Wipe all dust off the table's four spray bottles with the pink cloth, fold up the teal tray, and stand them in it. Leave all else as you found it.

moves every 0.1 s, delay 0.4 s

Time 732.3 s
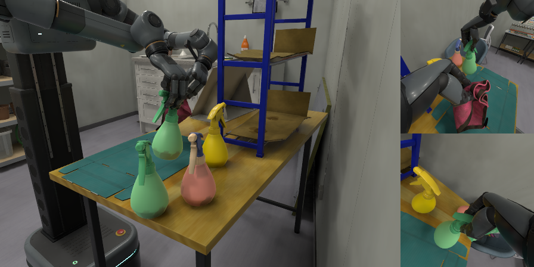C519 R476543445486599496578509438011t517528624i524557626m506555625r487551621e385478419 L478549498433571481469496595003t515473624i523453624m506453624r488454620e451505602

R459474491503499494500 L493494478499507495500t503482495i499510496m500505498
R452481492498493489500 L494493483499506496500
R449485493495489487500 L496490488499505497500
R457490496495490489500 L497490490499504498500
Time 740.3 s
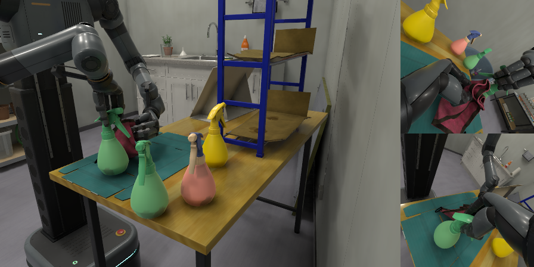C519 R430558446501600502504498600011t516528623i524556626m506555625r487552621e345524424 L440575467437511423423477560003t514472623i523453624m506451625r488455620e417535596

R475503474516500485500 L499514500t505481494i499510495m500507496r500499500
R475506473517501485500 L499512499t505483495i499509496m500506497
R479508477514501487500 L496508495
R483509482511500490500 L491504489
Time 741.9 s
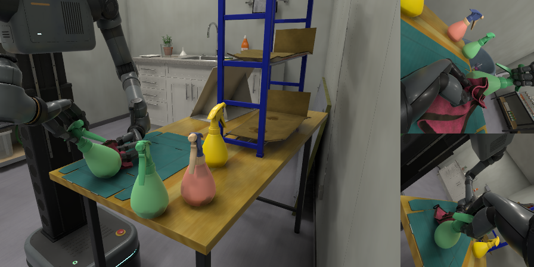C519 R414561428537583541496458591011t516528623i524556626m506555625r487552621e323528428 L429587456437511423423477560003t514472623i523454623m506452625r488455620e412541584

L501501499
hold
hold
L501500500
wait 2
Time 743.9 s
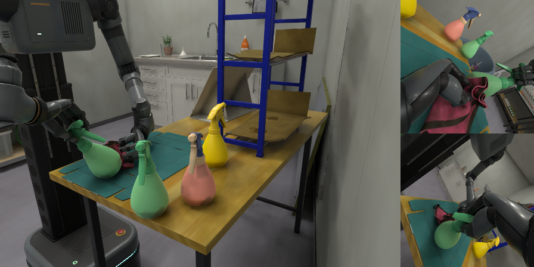C519 R414561428537583540496458591011t517529623i524557626m506555625r487551621e323528428 L432588454432515428427480565003t514473623i523454623m506453625r488455620e416541581

Rt503535484i498473487r500497499 L504499485t507463484i499518490m500510494
L498496501501497501500
Rt501534485 L490495513503489505500
L485497516503487507500
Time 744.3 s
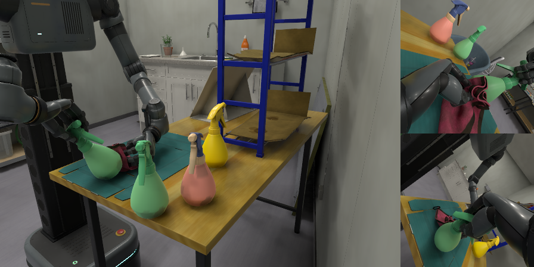C519 R413561428537584540497458591011t519529623i524558626m506554624r487550620e323528428 L437588448422522442439489578002t514473624i523455623m506453624r488455620e425540569

Rt501534485r500496498 L483500515502487508500
L483502513501487508500t506471489i499516492m500509495
L482503510499487508500t505476492i499513494m500508496r500499501
L478505508498487508500t504483496i499509496m500506497r500498501
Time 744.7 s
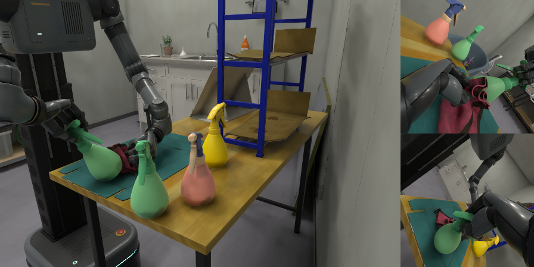C519 R413561428538584540497458591010t519530623i525559626m506555625r487550620e323528428 L437587448423521440437487576002t514471623i523453624m506453625r488457619e423540573

L487504503
L504502497501503498500
L517500491501511494500t505481494i499511495
L520500488501513493500
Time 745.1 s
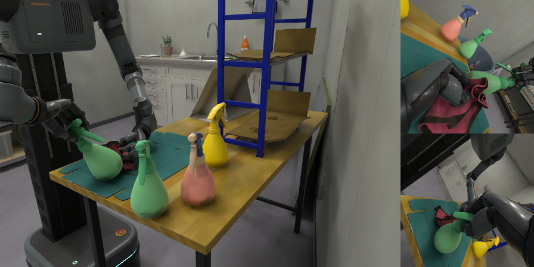C519 R414561428538583540496458591010t518530623i524558626m506556625r487551621e323528428 L429587453434513426425479563003t514471623i524452624m506452625r488456619e412541582

L517499485500513493500
L514499482499513492500t505477493i499511495m500507496r500501500
L511499478497513493500t505473491i499513494m500508495
L509500476496512493500t506469489i499514493m500509495r500501499
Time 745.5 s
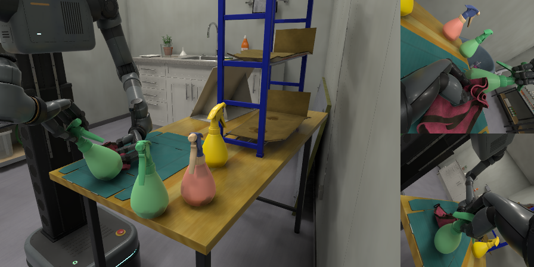C519 R414561428538583540496458591010t518530623i524558626m506556625r487551621e323528428 L431588452430516430428481567003t514472623i523453624m506452625r488455620e418541577

Rt501534486 L505498485t506466487i499516492m500509495r500501499
L498495502501497501500t507462484i499517490m500510494r500501499
L491495513503490505500
L486498516503487507500
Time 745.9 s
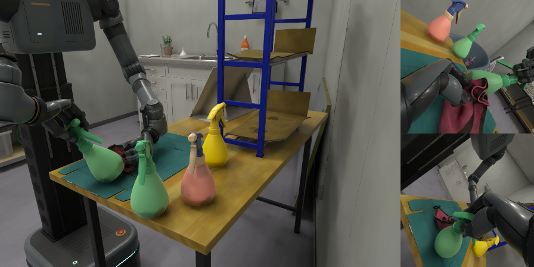C519 R414561428538584539497459591010t519530623i524559626m506555625r487549620e323528428 L436588447421522442439489579003t514473623i523455623m506453624r488456620e424541568

L483500515502487508500
L482501513501487508500t507464485
L482502511500488508500t506467487i499517491m500510494
R500502502501499501500i498475488r501493497 L481503508499489507500t505474492i499513494m500508496r500499501
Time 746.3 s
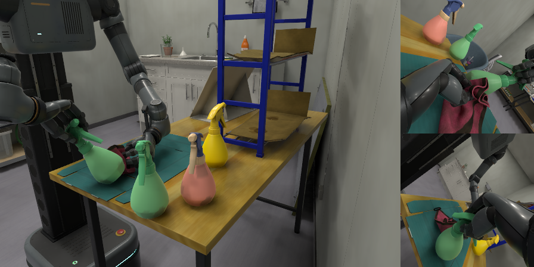C519 R414562427538584538498459591011t517529623i524558626m506555625r487550620e322528428 L436587446422522442439489578002t514472623i523454623m506453624r488457619e424540568

L486502505498492505500t505481495i499510496m500506497r500498501
L493501502499496502500t504483496i499509496
hold
hold
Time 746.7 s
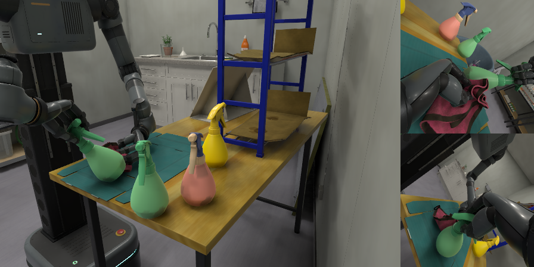C519 R414562428538584540497458591011t516529623i524557626m506555625r487551621e323528428 L429587451432515428427480565002t514471623i523453624m506452625r488457619e415541579

hold
R500500501 L503500503
R500498501501500502500 L505499505
R502498499504506505500m500491496r501492496 L505499507
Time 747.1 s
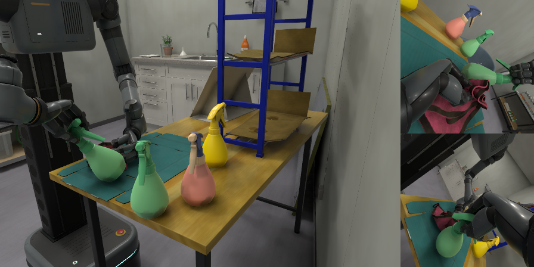C519 R414562428538583540496458591011t516529623i524557626m506555625r487551621e323528428 L426588452437511423423477560003t514472624i523454623m506452625r488455619e409542581

R504499496507515508500 L505499507
R506500494511524512500 L505499506
R508501493514531515500 L505499506
R509502492515534517500 L505499506
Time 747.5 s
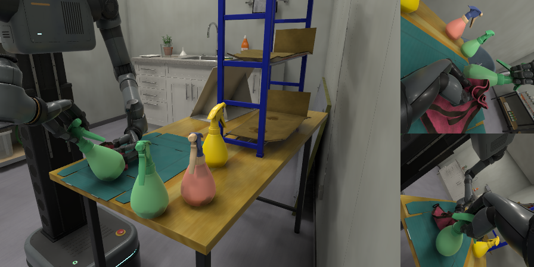C519 R414561428537584540498457590011t516529623i524557626m506555625r487551621e323528429 L427588454437511423423477560003t514473624i523454623m506452625r488455620e409542582

R509503492515535517500 L506499506
R510503492515536517500 L509499504
R509503492515535517500 L514500501
R509504493515535517500 L523500495
